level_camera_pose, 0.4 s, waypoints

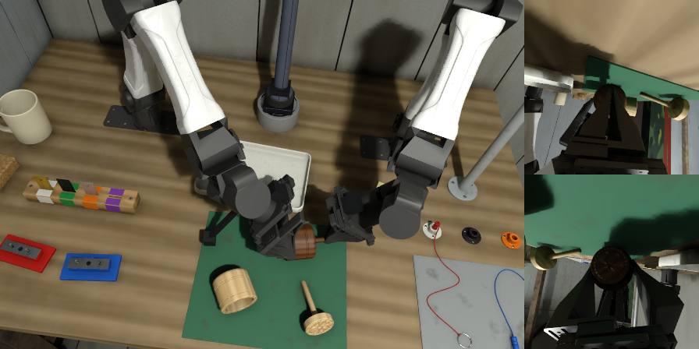R 82 703 347, 79 61 -9, -10 27 96, 64. L 165 709 359, -72 69 -6, 9 1 -100, 4. Camera 741, 4 81 58, 100 -5 0
R520676337579561491490527596064 L541677340428569494509501400004

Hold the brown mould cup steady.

R521676337579561491490528596059 L540678340427568494510502401004
